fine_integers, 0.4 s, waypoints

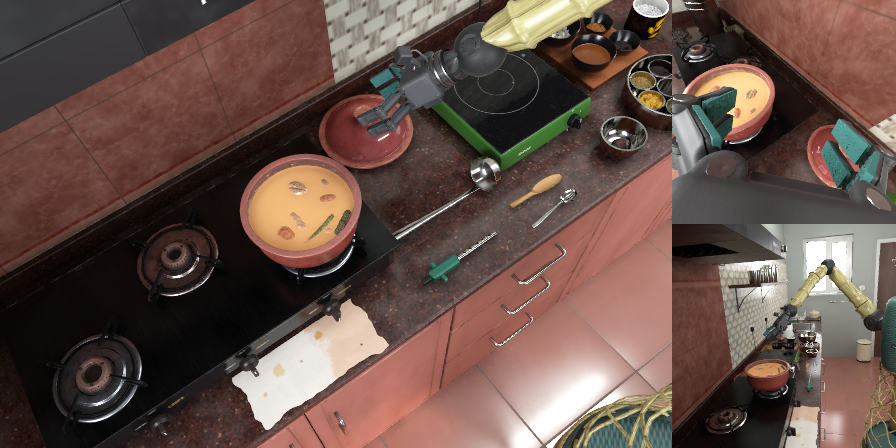R 813 -449 342, 80 11 -59, -3 -98 -21, 112. Camera 652 305 1214, 18 -48 -86, -98 -19 -10
81312,-44941,34190,-26435,1816,-13213,11191

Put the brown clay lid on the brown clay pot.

82407,-56085,23558,-28863,5426,-13089,11194
